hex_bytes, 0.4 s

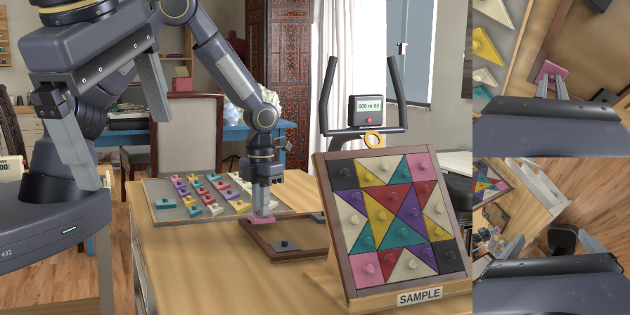R -104 72 464, 19 92 34, -41 39 -82, 110. L 56 347 1136, 0 100 1, 61 0 -79, 14. Base. Camera 1197, 0 19 98, 100 1 0

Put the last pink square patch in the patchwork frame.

8008008008008008000007EC7DF89C800800800E58800800800
